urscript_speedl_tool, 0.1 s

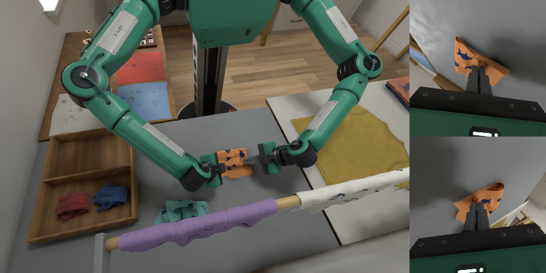R 85 686 289, 47 75 47, -21 -42 88, 2. L 187 685 313, -65 74 20, 22 43 -88, 2. Base. Camera 719, 2 85 52, 100 -3 0

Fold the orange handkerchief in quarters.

speedl(in_tool([0.000, 0.000, 0.000, 0.00, 0.00, 0.00]), a=5) # right
rq_move(255) # right
speedl(in_tool([0.000, 0.000, 0.000, 0.02, 0.02, -0.03]), a=5) # left
rq_move(255) # left
set_base([0.000, 0.000, 0.00])
